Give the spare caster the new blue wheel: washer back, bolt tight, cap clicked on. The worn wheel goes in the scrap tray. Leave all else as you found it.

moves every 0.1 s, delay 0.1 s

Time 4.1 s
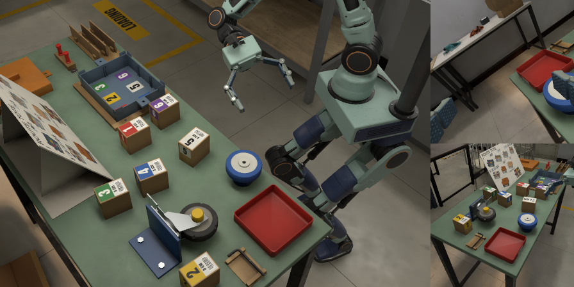C549 R536706472543530415410524463138e572628539

hold
B502501505
B509502517
B517504533
B525506549
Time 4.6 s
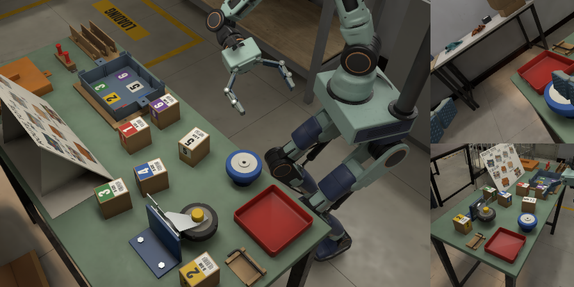C549 R536706468546530417412523459138e571628537

B530508559
B534509566
B534509567
B532509565
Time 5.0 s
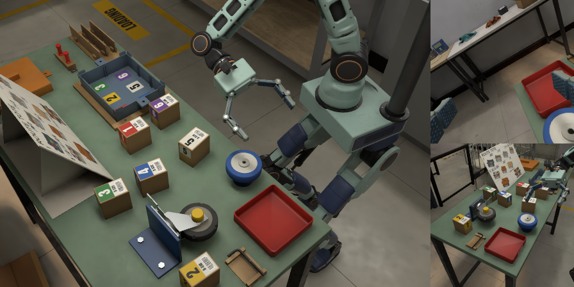C549 R536706446561530427421524444138e559628522

B529508559
B523507546
B515504530
B507502514
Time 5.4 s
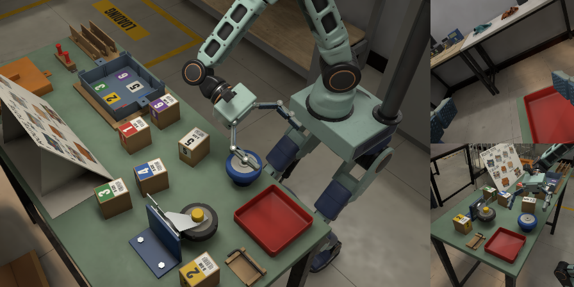C549 R541706427572530438431524432138e549628504

hold
hold
hold
hold
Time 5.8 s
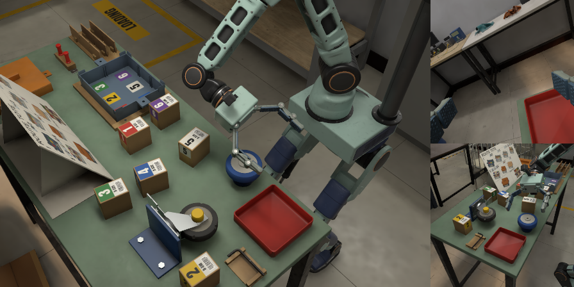C549 R541706426573530438432524431138e549628502

R495501497502502501500
R489502494505506503500
R480505488509511506500
R472507482513515508500
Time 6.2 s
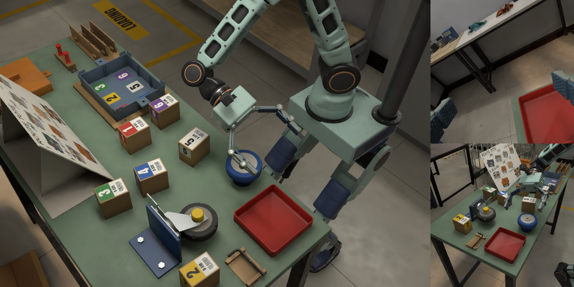C549 R538707424568535436427525437138e550628502

R463509477516519510500
R457510474518522512500
R454510474520523513500
R453510474520524513500
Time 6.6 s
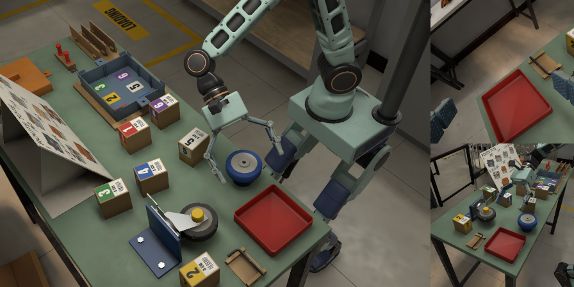C549 R521711414541561432409525467138e557625499

R454510474519524513500
R455509474519524513500
R459507476517521513500
R465506479515518511500
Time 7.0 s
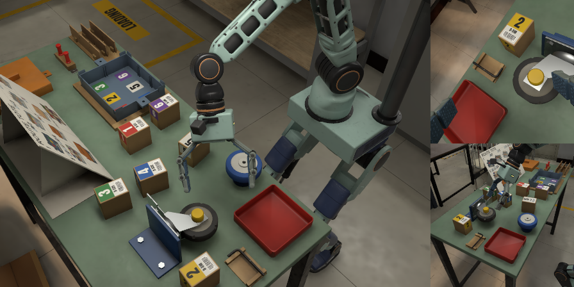C549 R502715402507583445401512506138e561624492

R476504486510513508500
R485503491506508506500
R493501497503504503500
hold
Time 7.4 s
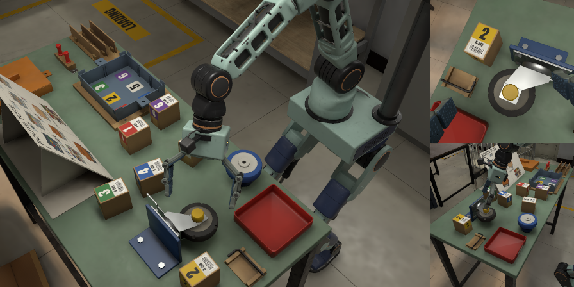C549 R493716397490590457403501523138e560626484

hold
hold
hold
hold
R499507502500500500460
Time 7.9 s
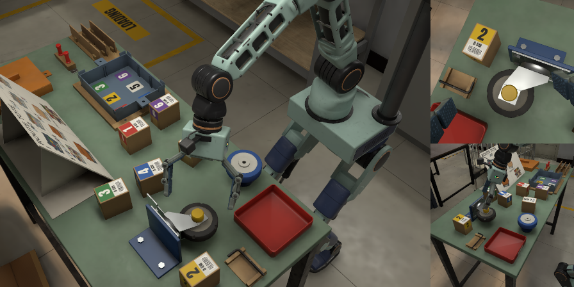C549 R492716397490590458403500524138e560626484

R499515504500500500460
R498522505500500501460
R498524505500500501460
R499520503500501500460
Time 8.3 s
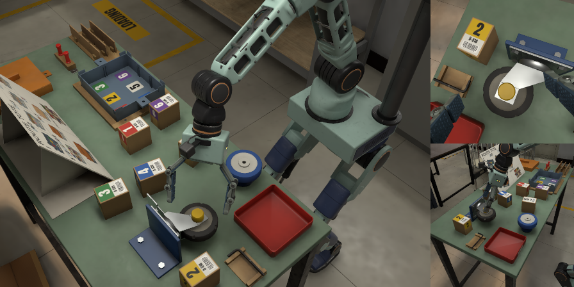C549 R492722398489590458403500524115e559627483

R500513501500501500460
R500506501500500500464
R500502500
hold
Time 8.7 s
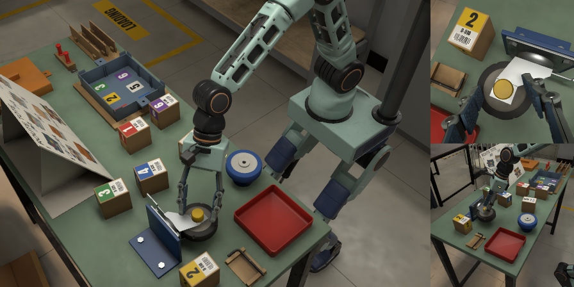C549 R491729399489590458403500524057e557628483

R500500500
R500500501500500500471
hold
hold
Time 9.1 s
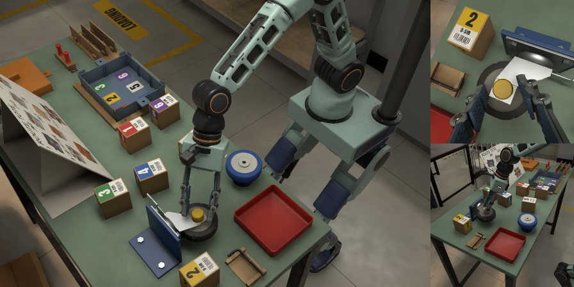C549 R491729399489590458403500524044e557628483

hold
hold
hold
R500499499
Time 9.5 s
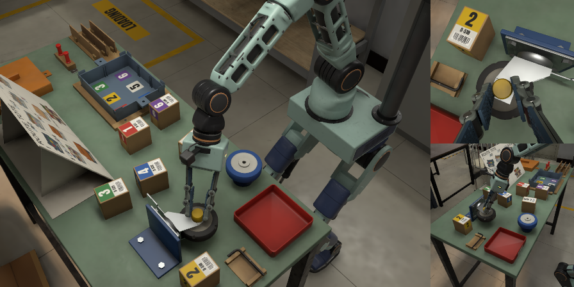C549 R491729399489590458403500524030e557628483

R500495499
R500490499
R500486500
R501485502
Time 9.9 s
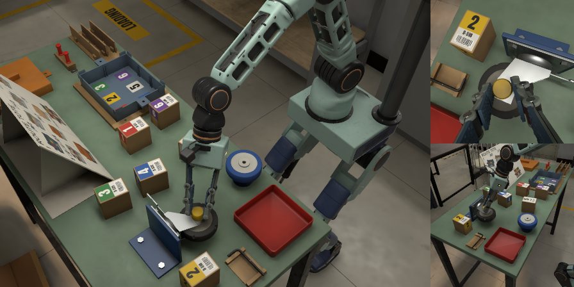C549 R491726399489590457403500524030e557627483

R506486509
R513489519
R521495529
R526503534
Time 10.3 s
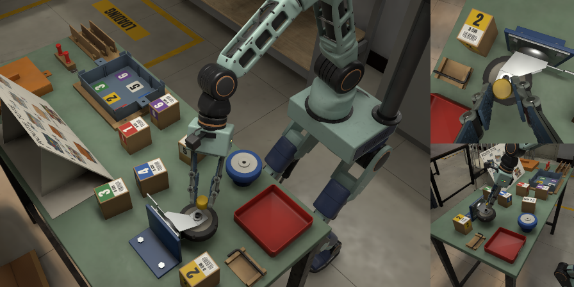C549 R495720405489590457403499525030e563624487

R523518529
R517531523
R509541512
R503545504
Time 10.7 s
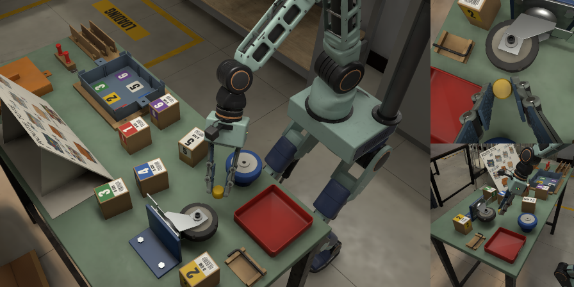C549 R504730416489590457403500525030e571621493

R500543500e474509492
R500536500e475509495
R500523501e484506496
R500514500
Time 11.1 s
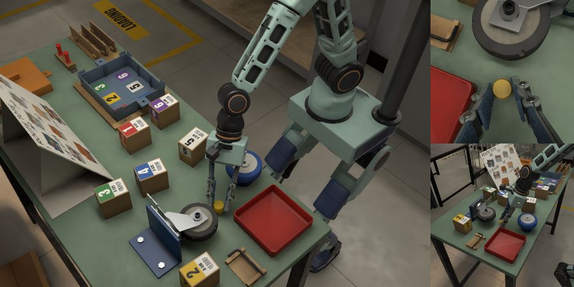C549 R504747417489590457403500524030e561625490

hold
R500501500
hold
hold
R500500500500500500514
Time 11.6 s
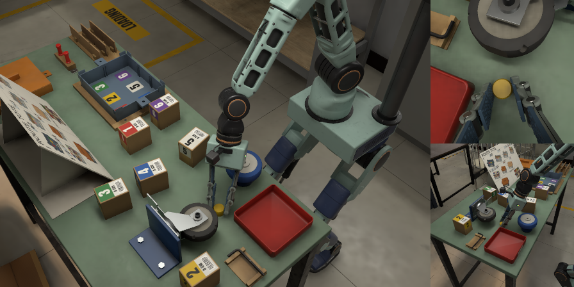C549 R504750417489590457403500524030e558626489

R500499500
R500498500
R500497500
R500492500502500500500
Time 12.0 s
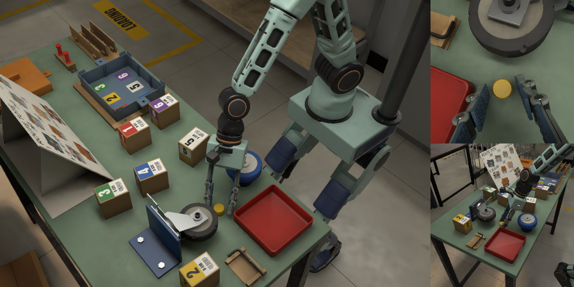C549 R504749417489590457403500524044e558625489

R500484500504500499500
R501471500507499498500
R500461500509499498500
R499455498511499497500
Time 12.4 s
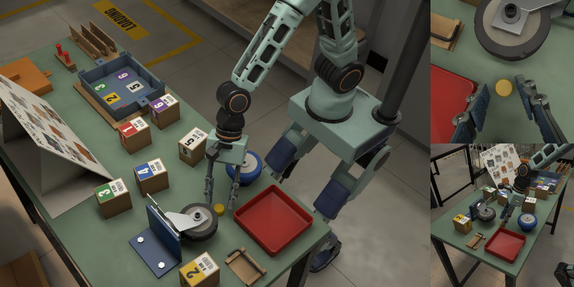C549 R505742417491592463403500524044e564624488

R496456495513499497500
R488465485514499497500
R481476474514499496500
R475490466514499496500
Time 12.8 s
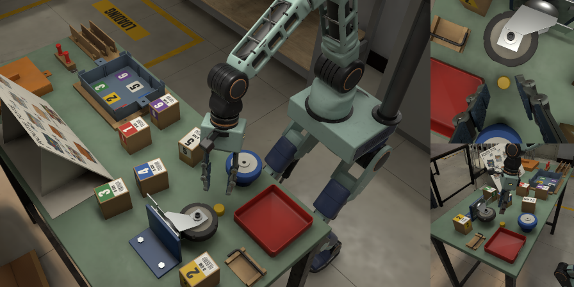C549 R503723414495598480403499522044e566624484

R475501465512499497500
R480504471508499498500
R487504480505500499500
R494502490502500500500
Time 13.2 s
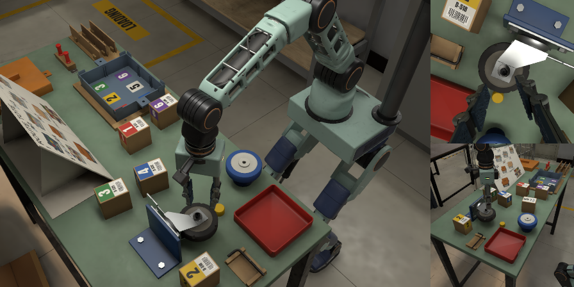C549 R493721400500600498402501521044e551637466

hold
R500500500
hold
R500501500500500500477
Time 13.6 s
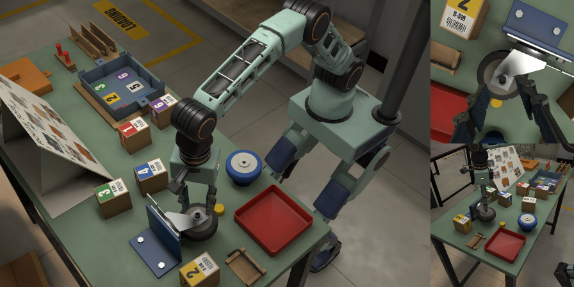C549 R491721398500600500402500521044e549640463

R500506500
R500511499e496502501
R499514499
R499513500
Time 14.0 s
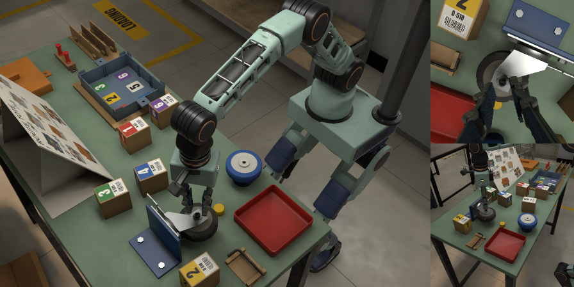C549 R491724398500600500402500521021e548640463

R500511500
R500507500
R500504500
hold
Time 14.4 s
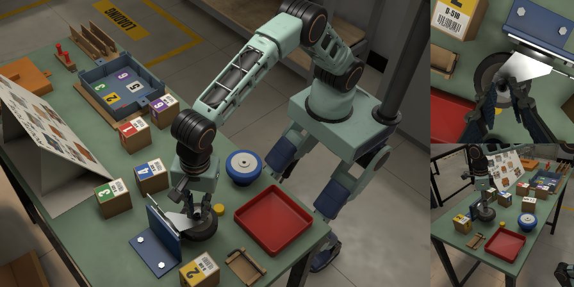C549 R491728398500600500402500521021e547641462

hold
hold
R500499500500498500479
R500500500500493500500
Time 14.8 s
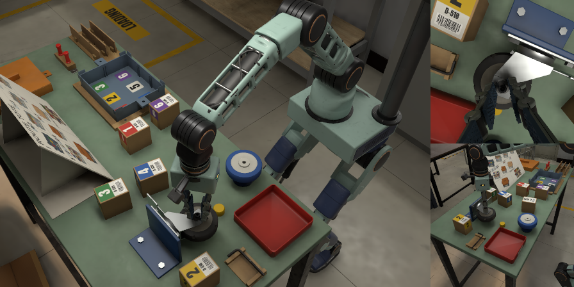C549 R491729398500600500402500521021e547641462

R500500500500476500500
R500500500500457500500
R500500500500448500500
R499500500499448500500
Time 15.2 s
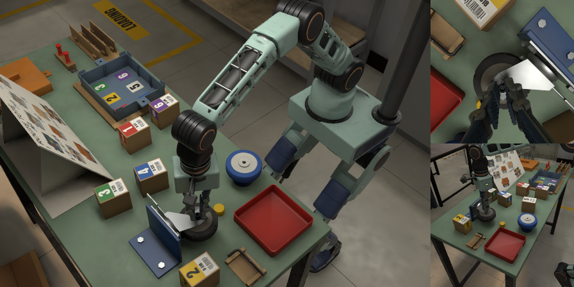C549 R491729398500600500403500475011e546641464

R499500500499449500500
R499500500500447500500
R499500499500447500500e489503508
R499499499500448500500
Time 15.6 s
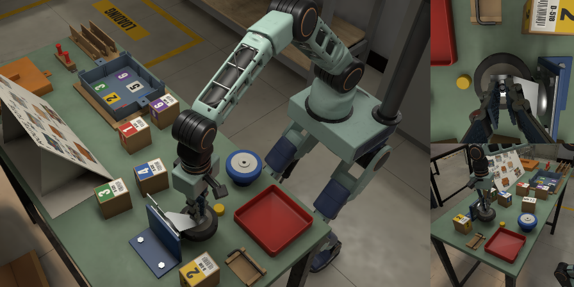C549 R491729398500600500450500414010e543642466

R498499499499447500500
R498499499499447500500
R498499498499448500500
R499499498499447501500
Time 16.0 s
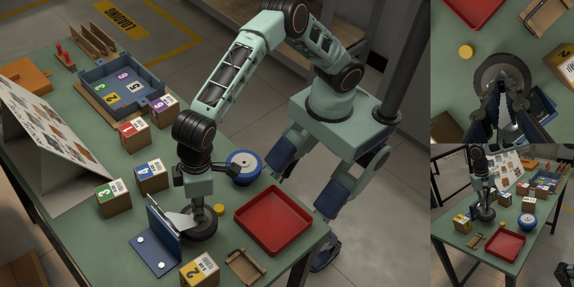C549 R491729398501600500527500404010e539643470

R499499498499448501500e489505509
R499499497499447500500
R499499497499447500500
R499499497499448500500
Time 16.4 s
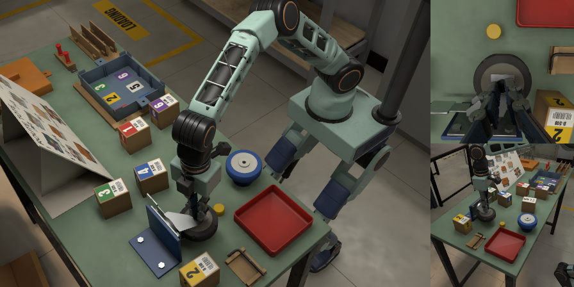C549 R491729399500600501588500453010e535645473

R499499496498448500500
R500499496498448500500
R500499496499448500500
R500498496499447500500e489508507
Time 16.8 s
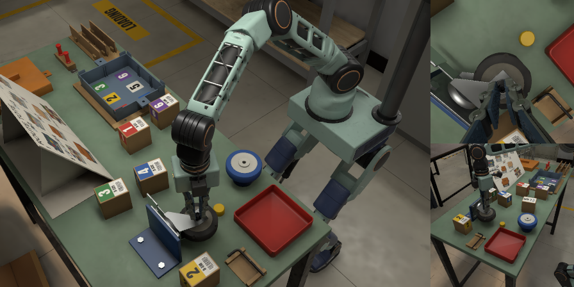C549 R491729399500600500595500531010e531647475

R501498496498448500500e489508508
R501498496498448500500e490507507
R501498496498448500500e490508506
R501498496499447500500e491508506
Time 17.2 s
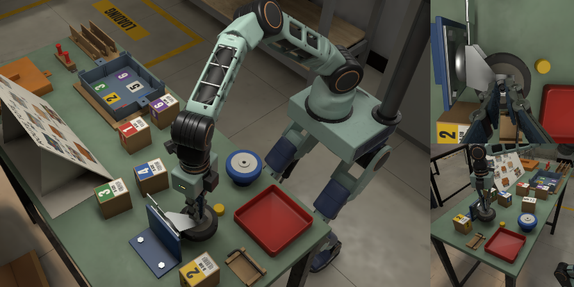C549 R491729398500600501545499590010e526651478

R502498497499448500500e491508505
R502498497498451500500
R502498497499469500500
R502498497499489500500
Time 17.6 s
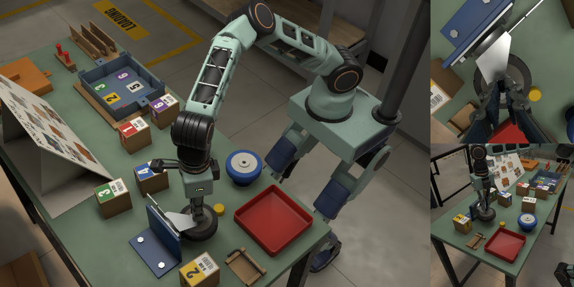C549 R491729398500600500473500596010e522654480

hold
hold
R500500500500500500500
hold
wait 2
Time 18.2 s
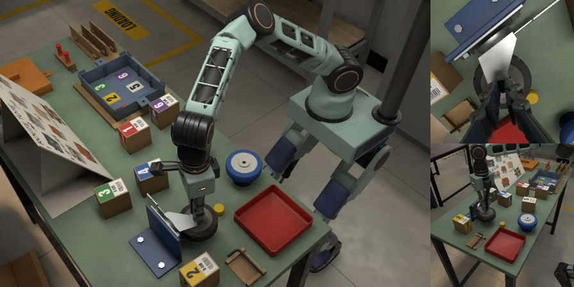C549 R491729398500600500469500595010e522655480

R501499499500502500510
R502498498499507500500
R502498498499525499500
R500500500500543499500
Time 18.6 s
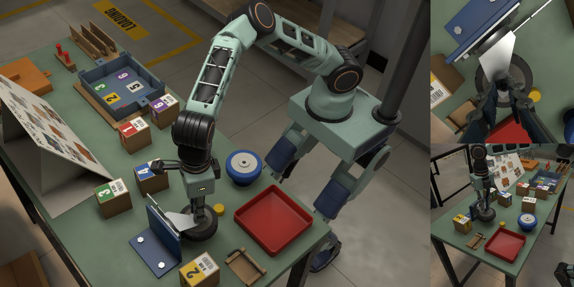C549 R491728398500600499479501598021e522654480

R500500500500550500500
R500500500500552500500e509492496
R500499500500553499500
R500500500500553499500
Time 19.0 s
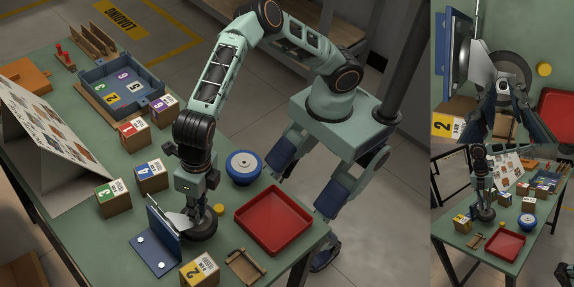C549 R491728398500600499553501585021e526651478

R500500500500552500500
R500500500500551500500
R500500501500553499500e507495495
R500500500500553499500
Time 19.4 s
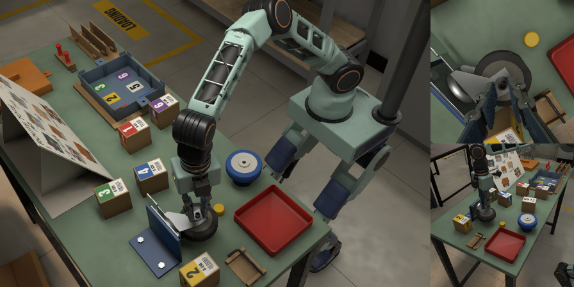C549 R491728398500600499597500523021e531647476

R500500500500553500500
R500500500500551500500
R500500501500551499500
R499500500500553499500
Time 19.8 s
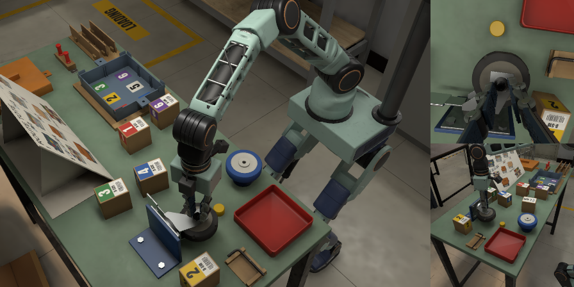C549 R491728398500600499584500446021e535644473

R500500500500553499500e507497494
R500500500500552500500
R500500501500553500500
R501500500500553499500
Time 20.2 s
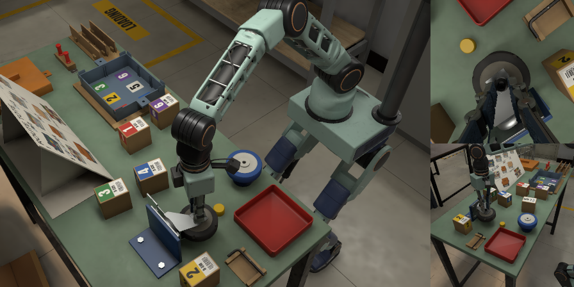C549 R491728398500600499519499402021e539643471

R500500500500552499500
R499500500500552499500e506498494
R500500500500552500500
R500501500501552500500
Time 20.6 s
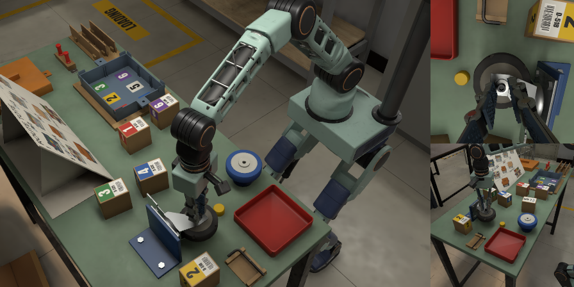C549 R491728398500600499443499418021e542642468

R501501500500552499500
R500501500500552499500
R500500501500552500500e506499495
R500500500500549500500
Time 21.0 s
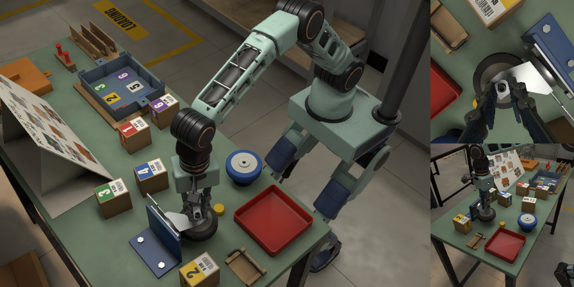C549 R491728398500600498401500484021e546641464

R500499500500531500500
hold
R500500500500501500500
hold
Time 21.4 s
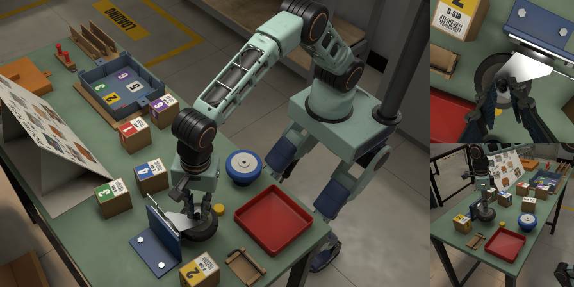C549 R491728398500600498402500521021e548641463

R499500501500500500479
R500500500500498500500
R500500500500493500500
R500500500500475500500
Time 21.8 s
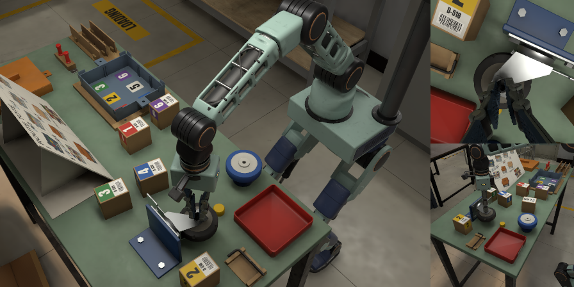C549 R491728398500600498402501518011e548641463

R500500500500457501500
R500500500500449501500
R500500500500448501500
R499500500500448500500
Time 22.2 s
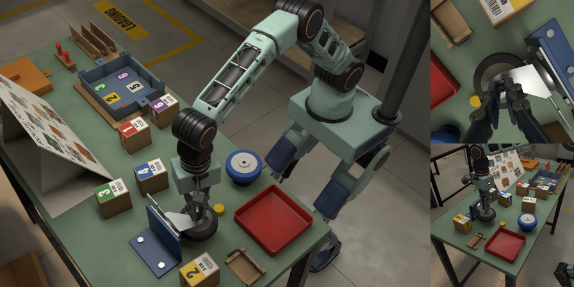C549 R491728398500600499410499457010e546641465

R499500499500447500500e489503508
R499500499500448501500
R499500499499448501500
R499500499499448500500
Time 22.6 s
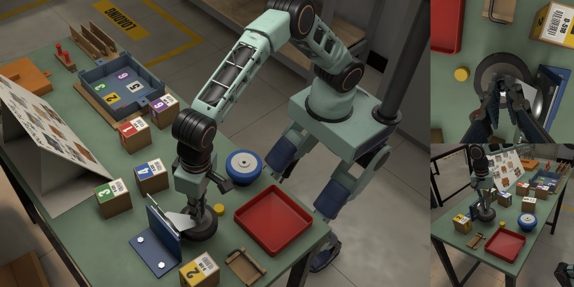C549 R491728398500600499469499405010e542642468

R499499499499447500500
R499499498499447501500
R499499498499448501500e489504508
R499499498499448501500
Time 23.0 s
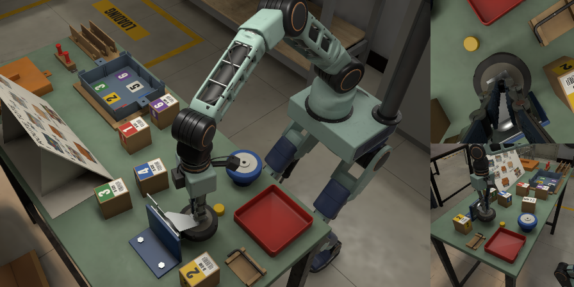C549 R491728398500600499546499411010e538643471

R499499498499447501500
R500499497499448501500
R500499497499447501500
R500499497499448500500
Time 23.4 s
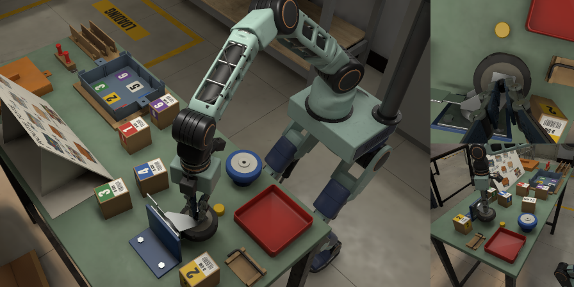C549 R491728398500600500596500471010e534645474

R500499497499447500500e488508508
R500499497499446501500
R500499497498448501500
R501499497498448500500
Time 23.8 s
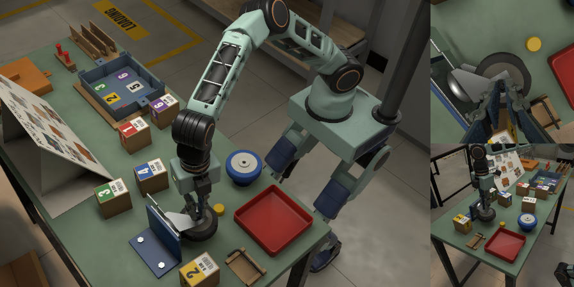C549 R491728398500600500587500549010e530648476

R501498497499448500500
R501498497499448501500e489509506
R501498497499447501500
R501498497499447500500
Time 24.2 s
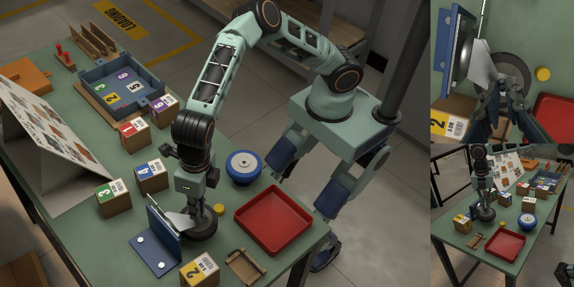C549 R491728398500600500526500597010e525651479

R501498497499451500500
R501498497498469500500
hold
R501498498499498500500
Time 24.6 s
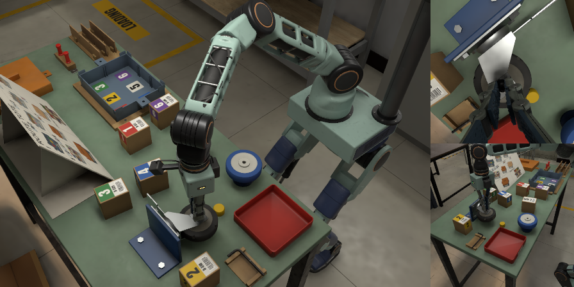C549 R491728398500600499469501595010e522654480

hold
hold
R500500500500500500500
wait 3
R501499499500502500510
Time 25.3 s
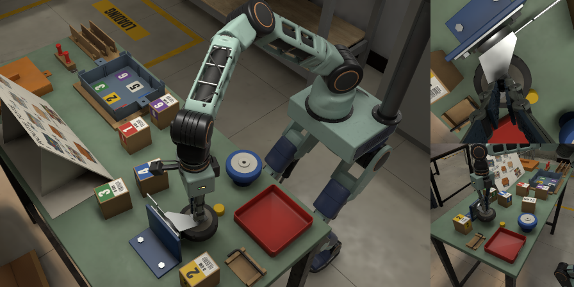C549 R491728398500600499468501595010e522654481

R501498498499508500500
R501499498499525500500
R500500499500543499500
R500500500501552499500
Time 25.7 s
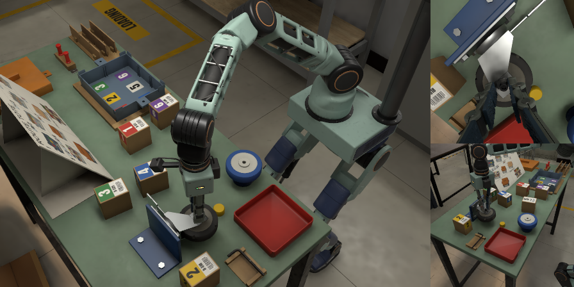C549 R491728398500600498485502599021e523653481

R500500500500552499500
R500500500500553499500e508493497
R500500500500552499500
R500501500500552499500
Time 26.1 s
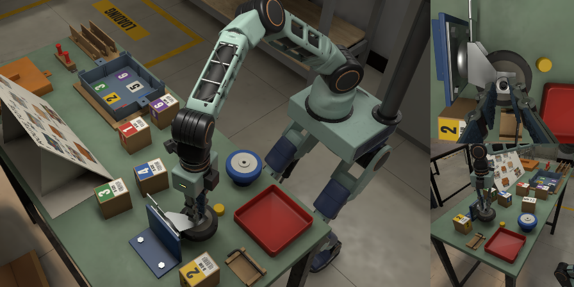C549 R491728398500600498560501580021e527649478

R501500500500553499500
R500500501501552499500
R500500500501552499500e508495494
R500500500500553499500
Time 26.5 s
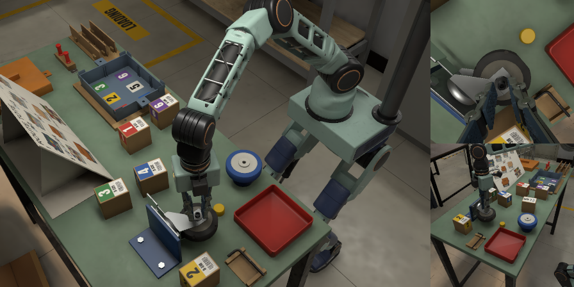C549 R491728398500600498599500513021e532646475

R500500501500553499500
R500500500500553499500
R500500500500553499500
R500500500501551499500
